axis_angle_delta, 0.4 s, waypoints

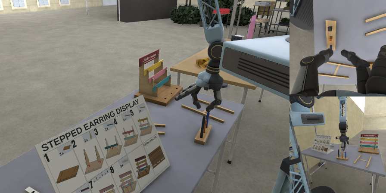R 447 23 150, 8 6 -100, 79 61 10, 24, tips 0 -27 176, 30 125 157, 0 20 178, -30 125 157. Base. Camera -296 690 662, 81 -39 -44, -43 -90 1

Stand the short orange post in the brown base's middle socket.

position: -2.8 0.0 -1.9; rotation: -0.61 0.79 0.00 2.2; gripper: 0.5; thumb: 0.0 1.1 -0.4; index: 0.0 -0.7 0.5; middle: 0.0 -1.5 -0.6; ring: 0.0 -0.5 0.4
base: 0.0 0.0 0.0
